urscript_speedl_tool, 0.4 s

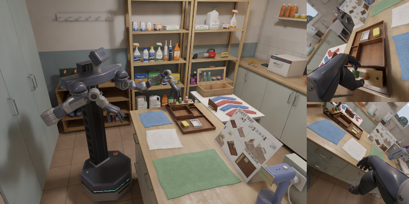R -256 724 1171, 0 100 0, 99 0 17, 68, tips 15 6 124, 21 88 126, 4 88 125, -12 89 122, -28 91 109. L 211 801 1716, 0 100 -1, -76 1 65, 38, tips 15 -20 124, 24 -73 126, 6 -73 125, -9 -40 66, -21 -39 60. Base. Camera 927, 0 45 90, 100 -1 0

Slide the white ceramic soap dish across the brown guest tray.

speedl(in_tool([0.000, 0.000, 0.000, 0.00, 0.00, 0.00]), a=5) # right
rq_move(76) # right
set_thumb([0.000, 0.000, 0.000]) # right
set_index([0.000, 0.000, 0.000]) # right
set_middle([0.000, 0.000, 0.000]) # right
set_ring([0.000, 0.000, 0.000]) # right
set_little([0.000, 0.000, 0.000]) # right
speedl(in_tool([-0.001, 0.000, -0.043, 0.00, 0.00, 0.00]), a=5) # left
rq_move(154) # left
set_thumb([0.000, 0.000, 0.000]) # left
set_index([0.000, 0.000, 0.000]) # left
set_middle([0.000, 0.000, 0.000]) # left
set_ring([0.000, 0.000, 0.000]) # left
set_little([0.000, 0.000, 0.000]) # left
set_base([0.000, 0.000, 0.000])
